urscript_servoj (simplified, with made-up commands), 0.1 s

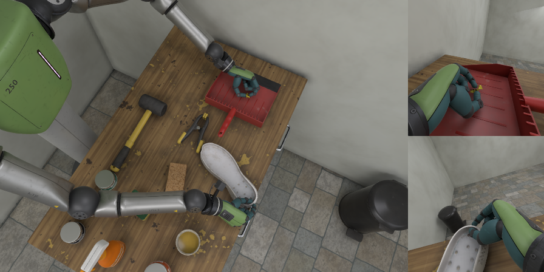R joints 40 4 -33 51 -3 -27 92, 777 -52 30, 47 61 -64, 82 -58 5, 0, tips 17 36 123, 16 55 125, 6 44 68, -10 42 60, -22 40 55. L joints 41 55 -71 71 77 5 45, 650 352 13, 42 -60 -68, -90 -39 -21, 3, tips 18 -34 106, 18 -58 109, 6 -45 66, -10 -42 60, -21 -41 54. Camera 663 -239 1078, -11 33 -94, 94 33 0
right: servoj([0.7044, 0.0646, -0.5816, 0.8819, -0.0609, -0.4677, 1.6036])
right: rq_move(255)
right: set_thumb([0.017, 0.036, 0.123])
right: set_index([0.016, 0.055, 0.125])
right: set_middle([0.006, 0.044, 0.068])
right: set_ring([-0.010, 0.042, 0.060])
right: set_little([-0.022, 0.040, 0.055])
left: servoj([0.7179, 0.9639, -1.2469, 1.2413, 1.3448, 0.0873, 0.7823])
left: rq_move(248)
left: set_thumb([0.018, -0.034, 0.106])
left: set_index([0.018, -0.058, 0.109])
left: set_middle([0.006, -0.045, 0.066])
left: set_ring([-0.010, -0.042, 0.060])
left: set_little([-0.021, -0.041, 0.054])

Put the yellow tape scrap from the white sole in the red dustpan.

right: servoj([0.7047, 0.0644, -0.5814, 0.8803, -0.0617, -0.4667, 1.6040])
right: set_thumb([0.017, 0.038, 0.123])
right: set_index([0.016, 0.053, 0.124])
right: set_ring([-0.011, 0.042, 0.059])
right: set_little([-0.021, 0.040, 0.055])
left: servoj([0.7181, 0.9630, -1.2461, 1.2415, 1.3437, 0.0849, 0.7821])
left: rq_move(255)
left: set_thumb([0.018, -0.035, 0.105])
left: set_index([0.019, -0.054, 0.107])
left: set_middle([0.006, -0.045, 0.067])
left: set_ring([-0.010, -0.042, 0.059])
